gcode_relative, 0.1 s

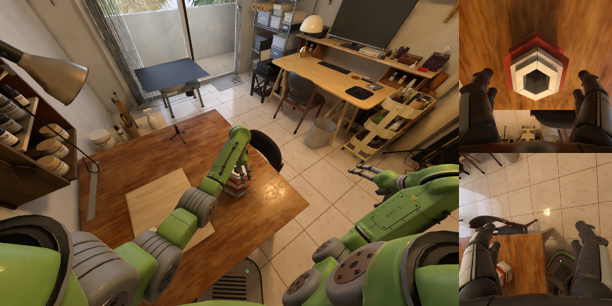R 399 -519 327, 44 -15 -88, -81 -48 -33, 126, tips 18 -74 147, 18 74 147, -18 74 147, -18 -74 147. L 554 -28 176, 1 -2 -100, 84 55 0, 126, tips 19 78 145, 18 -77 145, -18 -77 145, -18 78 145. Base. Camera 109 1 861, 63 2 -78, 4 -100 0

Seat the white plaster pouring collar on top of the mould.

T2 G91 G1 X-0.1 Y0.0 Z6.7
